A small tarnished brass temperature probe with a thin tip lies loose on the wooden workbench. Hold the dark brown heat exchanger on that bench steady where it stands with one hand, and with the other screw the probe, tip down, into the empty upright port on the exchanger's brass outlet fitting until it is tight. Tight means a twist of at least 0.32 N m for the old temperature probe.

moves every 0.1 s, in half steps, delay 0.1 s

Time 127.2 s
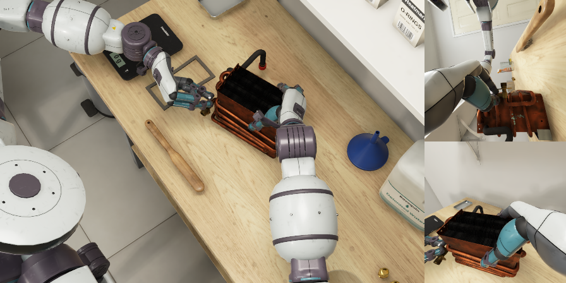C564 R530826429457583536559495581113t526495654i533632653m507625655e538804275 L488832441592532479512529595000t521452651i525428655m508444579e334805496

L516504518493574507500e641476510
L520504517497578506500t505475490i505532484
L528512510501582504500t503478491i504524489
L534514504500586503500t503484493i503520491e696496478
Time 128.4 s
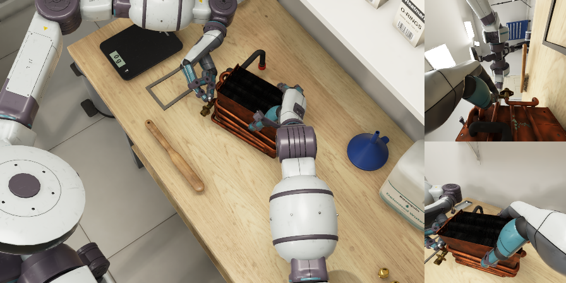C564 R530826429457583536559495581113t526495654i533632653m507625655e538804275 L489831444531535412583536543000t520444650i525432653m509445590e390801494

L513498494
hold
R500552506 L512502495
Lt498503501m500500499
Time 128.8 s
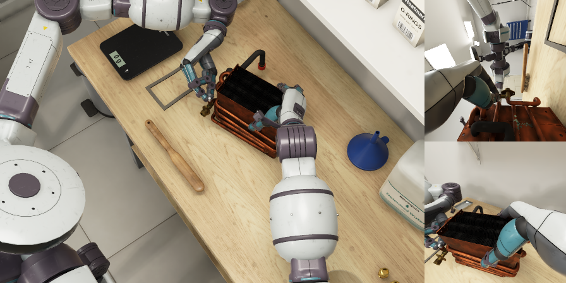C564 R530826429457583536559495581113t526495654i533632653m507625655e538804275 L489830444531535412583536544000t523445651i525433653m509445589e390801494

hold
hold
hold
hold
Lt497503500
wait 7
L506506497502490496500t499500500
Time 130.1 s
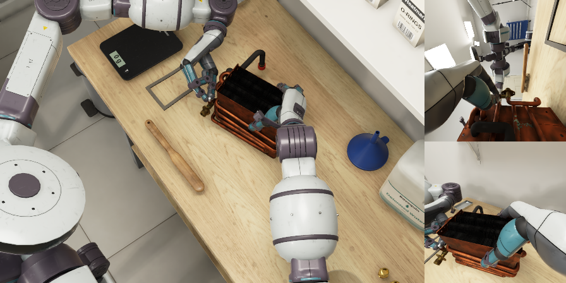C564 R530826429457583536559495581113t526495654i533632653m507625655e538804275 L489830443531535412583536543000t521448651i525433653m509445589e390801494

L503506497505480490500t500499500
L500506494509474486500t500501500i500499500
R500552506 L502506493511470485500e422488512
L503506492511466485500t501502500i500498500
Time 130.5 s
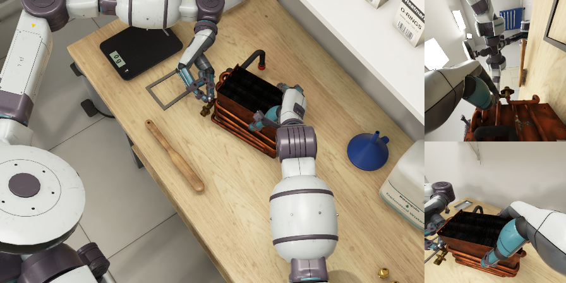C564 R530826429457583536559495581113t526495654i533632653m507625655e538804275 L488830443546536419578527557000t521448651i525433653m509445589e381800496

L506508492512468486500t500502500
L507508493509480492500t500504500i499495500
Li499496500
R501552504 L511506501t500503500
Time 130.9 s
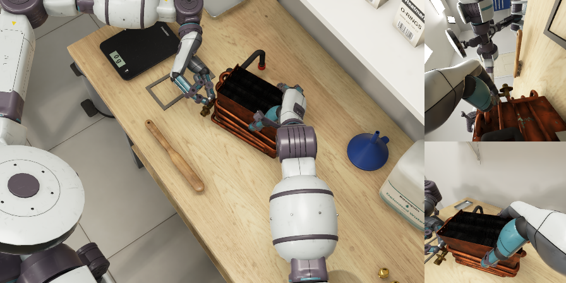C564 R530826429457583536559495581113t526495654i533632653m507625655e538804275 L488830442563537432568517571000t521452651i525429653m509445589e367799498

L508506503
Li500501500
R500552506 Lt501507503i499497502m500500504
Li499498502
Li500500501
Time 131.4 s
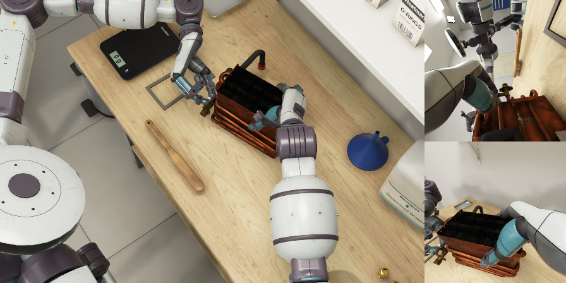C564 R530826429457583536558495581113t526495654i533632653m507625655e538804275 L488831442563537432568517571000t521454651i524427653m509446589e367799498

Li500504500
Li501505500
Li501504500
Li501505500
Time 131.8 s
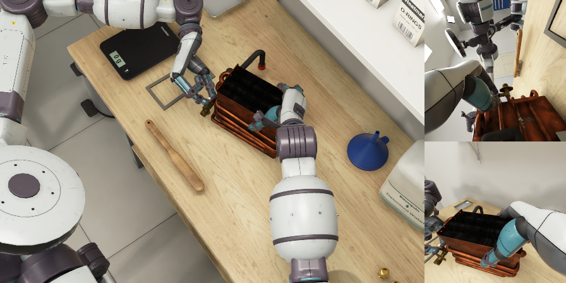C564 R530826429457583536559495581113t526495654i533632653m507625655e538804275 L488830442563537432568517571000t521455652i524428655m509446592e366799498

Lt501497500i501506498
Lt502485495i503517493m500500497
Lt503474490i505527487m500501496
Lt503474489i505529486
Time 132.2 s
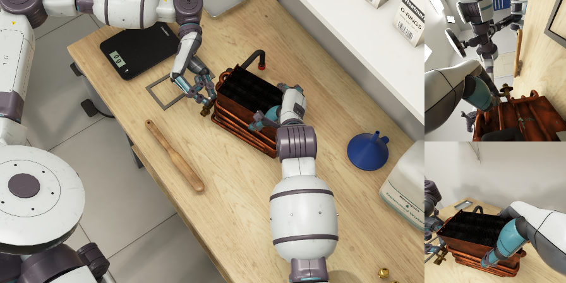C564 R530826429457583536559495581113t526495654i533632653m507625655e538804275 L488830442563537432568517571000t522453652i525431655m509445592e366799498

Li505530486m500500496
Lm500500496
Lm500500496
Lm500500496
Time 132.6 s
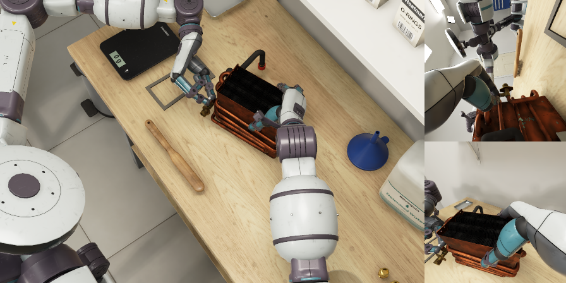C564 R530826429457583536558495581113t526495654i533632653m507625655e538804275 L488830442563537431568517571000t521452651i525432654m509446587e367799498

hold
Lt504475489m500500496
hold
Lm500499497
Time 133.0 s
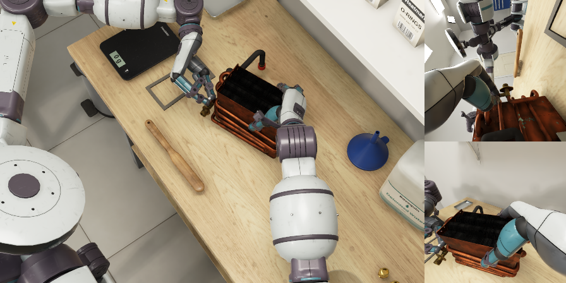C564 R530826429457583536558495581113t526495654i533632653m507625655e538804275 L488830442563537431568517571000t522452651i526432655m509446582e367799498

hold
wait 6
L508502506
L510496505
L510496505
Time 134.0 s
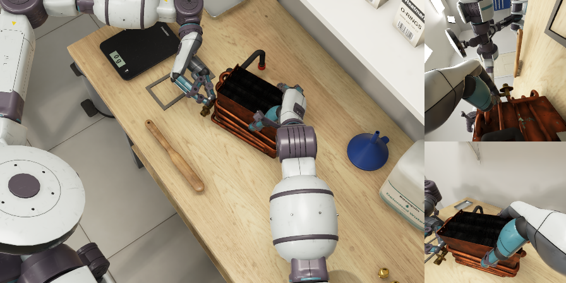C564 R530826429457583536558495581113t526495654i533632653m507625655e538804275 L488830442563537431568517571000t522451651i526432655m509445579e366799498

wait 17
Lt502478491i504527487m500499499
Lt501484494i502521490
Lt501488496i502518493
Lt501490497i503515494
L508498506t500492497i502513495
Lt500493498i502511496
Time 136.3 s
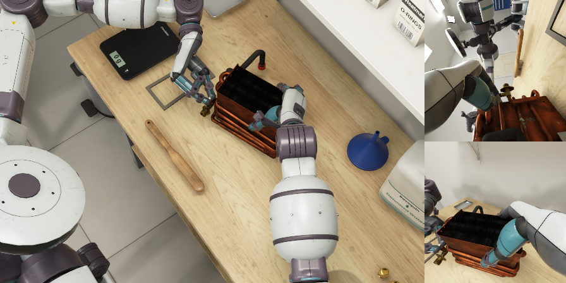C564 R530826429457583536559495581113t526495654i533632653m507625655e538804275 L488830441563537431568517571000t523453652i525432654m509444578e367798498

Lt499494498
Li502510496
L508498506i501509497
L508496506t499495499
L508496506
Li501509497
hold
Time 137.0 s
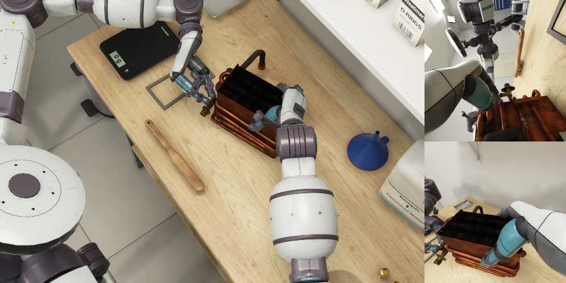C564 R530826429457583536559495581113t526495654i533632653m507625655e538804275 L488829441563537431568517571000t523454652i525431655m509444578e366798498

Lt498495498i501508497
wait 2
L508504506t500498500i501504499
L508508506499498501500t501500500i500500501
L507508505497490500500t501501500i500499500
L506508503497480500500e463498501
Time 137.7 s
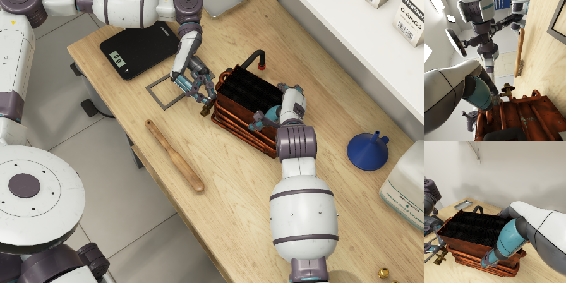C564 R530826429457583536558495581113t526495654i533632653m507625655e538804275 L488829442563537432567517572000t523454652i524429656m509444578e366798498

L501508501497472500500t500502500i500500499
L501510501497468500500t500502500i500500499
L501510501496466498500t500504500i499497499
L500510500496464498500t500503500i499496499
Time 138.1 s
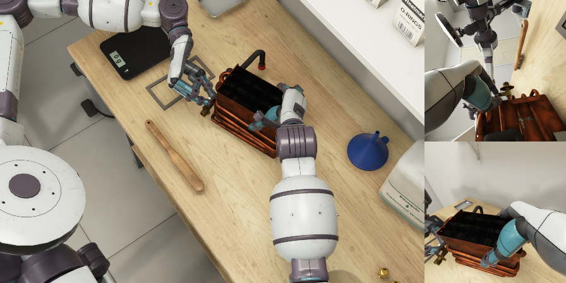C564 R530826429457583536559495581113t526495654i533632653m507625655e538804275 L488830441576536446551518584000t523456652i524428654m509444578e356799498

L500510500494464500500i499497500
L500510500494466500500i500497501m500502503
L501510499496466498500t499502501m500500505
L501510499496466498500m500501510
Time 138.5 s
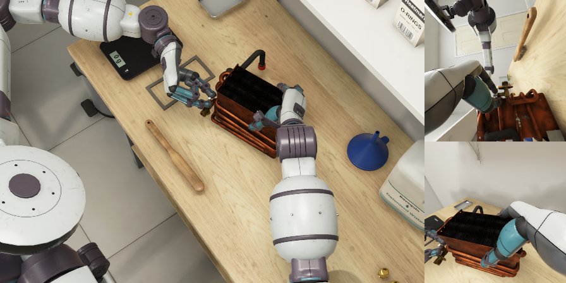C564 R530826429457583536559495581113t526495654i533632653m507625655e538804275 L488831441588533466529520594004t523458652i524424655m509445580e343803497

L501510499496466498500m500501509e449510492
L501512499494466497500t499501500m500499505e452512492
L503512497494470497500m500500503
L503510500496476498500m500500503
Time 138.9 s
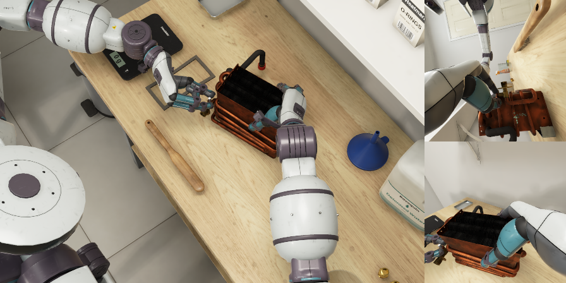C564 R530826429457583536559495581113t526495654i533632653m507625655e538804275 L488831440594531485508522597006t522460653i524423655m509446589e333805496

L504508502499486499500m500500502
Lm500500502
L507506505
hold
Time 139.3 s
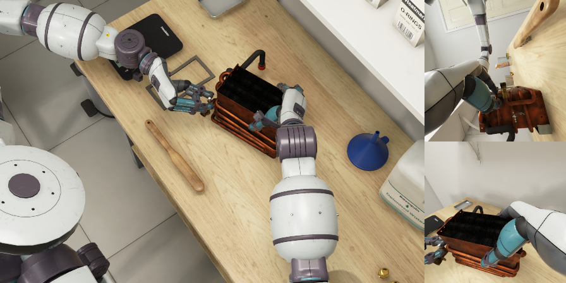C564 R530826429457583536559495581113t526495654i533632653m507625655e538804275 L488832440595530495498524597006t522461653i524423655m509446592e329807495

Lm500500501
hold
Lt500497500i500503500
L506506503t500496500i500504500
Lt500496500i500505500
Lt500496500i501505500
Lt500496500i501505500
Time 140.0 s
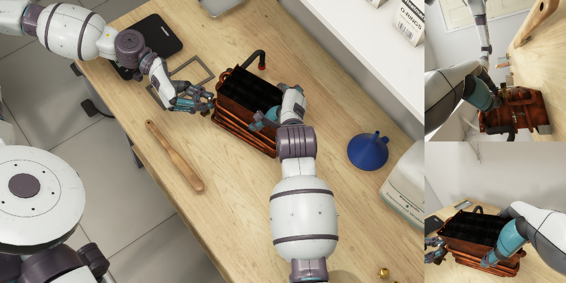C564 R530826429457583536559495581113t526495654i533632653m507625655e538804275 L488832440595530495498524597002t522458653i524426655m509446593e329807495

Lt500499500i500502500
Lt501489496i502513495m500500498
Lt502477491i504524490m500501496
Lt503474489i505527488
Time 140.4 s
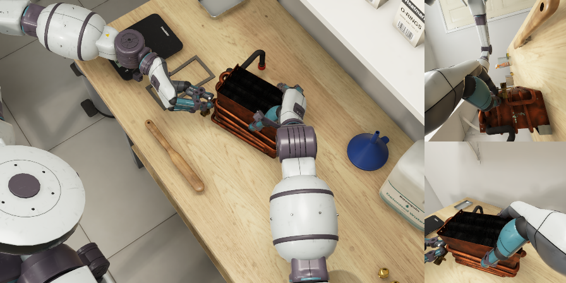C564 R530826429457583536559495581113t526495654i533632653m507625655e538804275 L488832440595530495498524597000t522456653i524429655m509446593e329807495

Lt504472488i506528487m500500496
Lt503478492i504523490m500500496
Lt503479492m500500496
Lt503485495i503517494m500500496
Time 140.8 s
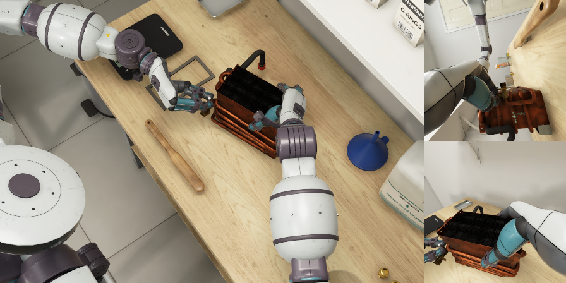C564 R530826429457583536559495581113t526495654i533632653m507625655e538804275 L488832440595530495498524597000t521454652i524430655m509446587e329807495

Lt502488496i502513495m500500496
Lm500500496
Lm500500496
hold
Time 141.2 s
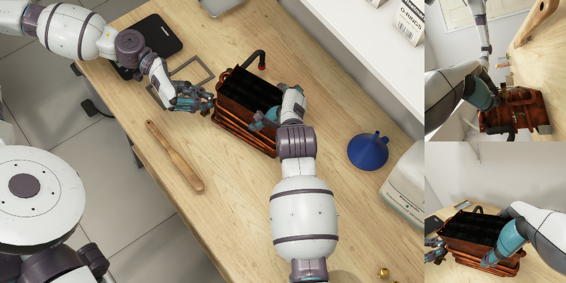C564 R530826429457583536559495581113t526495654i533632653m507625655e538804275 L488832440595530495498524597000t521455652i524429655m509446582e329807495

Lm500499498
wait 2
L504506504503500500500
L504506504506500500500
L505504506504500502500t503486496i502515495m500499499
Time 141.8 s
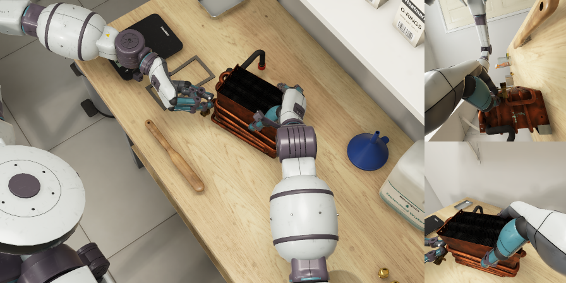C564 R530826429457583536559495581113t526495654i533632653m507625655e538804275 L488832440595529495498523597000t521455652i524429655m509445579e329807495

Lt503483494i503518493
L504506504504500502500t504480493i504522492
L506506503506500500500t503483494i503519493
Lt503480493i504522491
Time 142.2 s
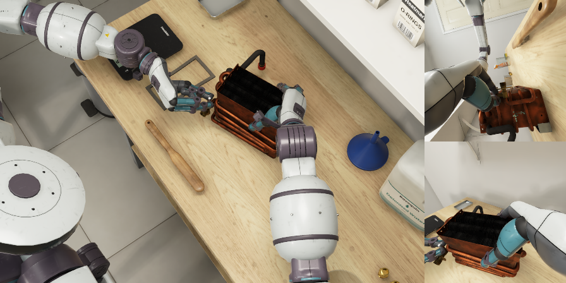C564 R530826429457583536559495581113t526495654i533632653m507625655e538804275 L488832440595530496498521598000t522455652i524429655m509444578e329806495

L505506506501500501500t503481493i504520492
Lt502486495i502515494
Lt503483494i503518493
Lt502480493i503521491
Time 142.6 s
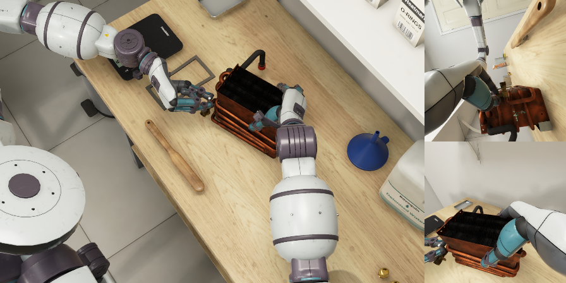C564 R530826429457583536559495581113t526495654i533632653m507625655e538804275 L488832440595530497498518598000t522455652i525429655m509444578e329805495

Lt503477491i504525489
Lt504473489i506529487
L504512504501510501500t503472488i502530485
L502522509503520503500
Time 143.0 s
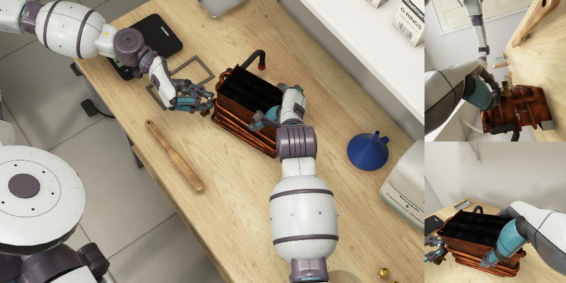C564 R530826429457583536559495581113t526495654i533632653m507625655e538804275 L488830440596529497498518598000t522452652i533430655m509444578e330805495

L507512510503524500500
L507508510503524500500
L507508510503524500500
L507508510504524502500i506531485
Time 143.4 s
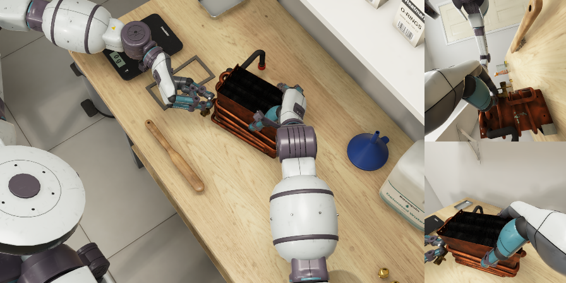C564 R530826429457583536559495581113t526495654i533632653m507625655e538804275 L488832440594530483512517598000t516451651i524430655m509444578e333805496

L507510510504524502500
L507510510503526500500e537488505
L507510510501526501500
L507510510501526501500
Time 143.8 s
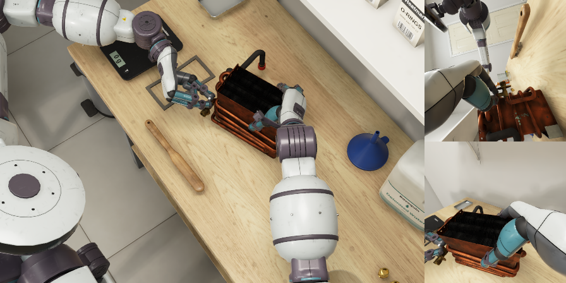C564 R530826429457583536559495581113t526495654i533632653m507625655e538804275 L488832441590530468529514595000t517451651i524429655m509444578e340803497

L507510510501524501500t508477490
L507510510501524501500
L508510509501526501500
L509510510500526503500
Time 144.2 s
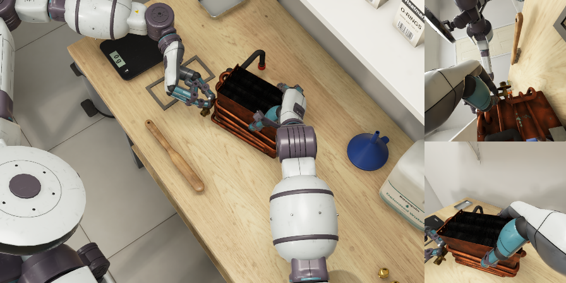C564 R530826429457583536559495581113t526495654i533632653m507625655e538804275 L488832441584530455543514589000t517451651i524429655m509444578e348802498

L511512509500526503500t506476490i506532484
L515512508500524500500
L521512505500524500500t505482493i504522490m500500501e557494500
L525510501501522501500t506486495i503516493e558492499
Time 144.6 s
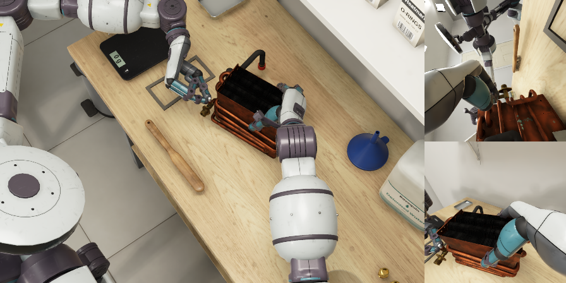C564 R530826429457583536559495581113t525495654i533632653m507625655e538805275 L486832442574530440558514580000t519446649i526437652m509444578e356802498

L523510498501514501500t506485494i503517492e541492498
Lt506485494i501518491m500500501
Lt505484493i497518491
Lt507483493i500519490
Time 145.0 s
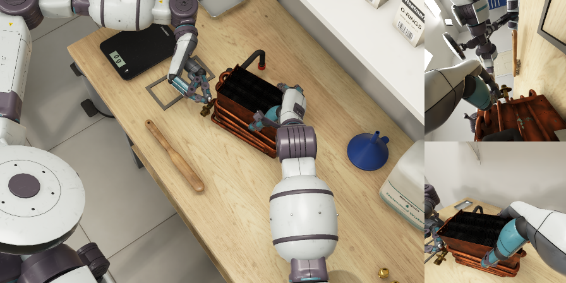C564 R530826429457583536559495581113t525495654i533632653m507625655e538805275 L487832443566531432568514572000t519445649i531438652m509444579e363801498

L520506495i501520490
L516506499t507491497i500514494m500501503
L514502503t507505502i499498500m500500507
L511504506t505514504i496488502m500502510
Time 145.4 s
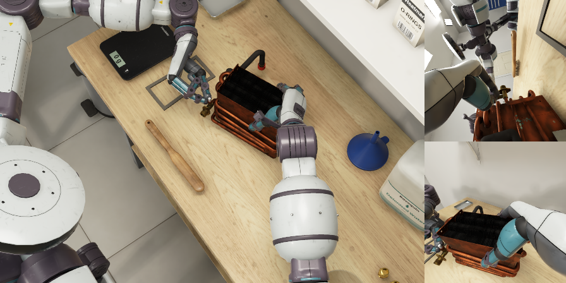C564 R530826429457583536558495581113t525495654i533632653m507625655e538805275 L486832443566531432568513572000t516445649i528437652m509444580e363801498

L510502505t505515504i497487502m500501510
L507500502496496501500i497487503
L507498502496492504500
L506500503497488503500
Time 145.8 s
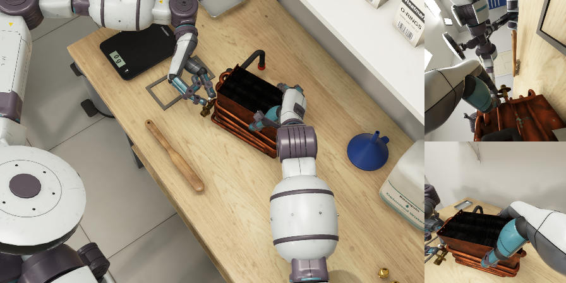C564 R530826429457583536558495581113t525495654i533632653m507625655e538804275 L487832443567531432567514572004t521460653i524425654m509446592e362801498

L504502502497484503500i500501500
L503504497497476506500
L504502496497468506500
L504502496497464506500e436498496
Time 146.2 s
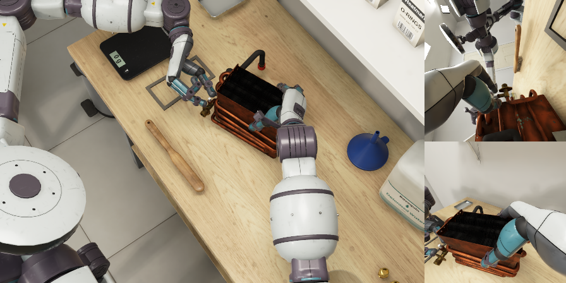C564 R530826429457583536558495581113t525495654i533632653m507625655e538804275 L487831442574531440558517580007t521461653i523422655m509446593e356802498

L503504497497464506500
L504504496497464503500
R500552506 L504504496499464501500
L503506497497466500500
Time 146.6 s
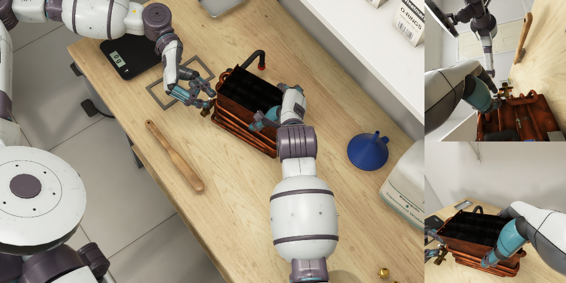C564 R530826429457583536558495581113t525495654i533632653m507625655e538805275 L487831441586533460535520592007t521461653i523423655m509446593e343802497

L503508497496466498500
L506508497496464498500
L506508497496464498500
L504508499496468498500
